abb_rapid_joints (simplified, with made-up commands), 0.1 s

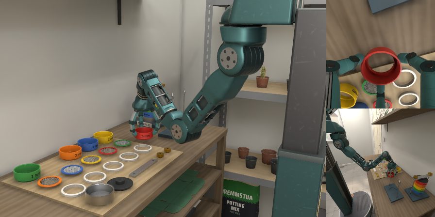R joints 21 32 100 -16 -95 -161, 527 -205 59, 0 0 -100, -68 73 0, 75, tips 0 -45 152, 40 23 152, -40 23 152. Torso joints 637. Base. Camera -184 979 509, 45 -86 -25, -88 -47 2
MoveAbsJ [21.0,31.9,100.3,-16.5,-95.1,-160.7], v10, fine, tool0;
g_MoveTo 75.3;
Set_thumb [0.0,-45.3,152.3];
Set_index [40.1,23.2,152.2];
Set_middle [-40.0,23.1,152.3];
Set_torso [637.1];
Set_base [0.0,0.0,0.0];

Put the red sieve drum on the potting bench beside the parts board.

MoveAbsJ [23.9,30.8,98.7,-15.8,-92.1,-161.1], v300, fine, tool0;
g_MoveTo 60.3;
Set_thumb [0.0,-32.8,149.9];
Set_index [23.9,13.6,148.6];
Set_middle [-22.7,12.5,147.8];
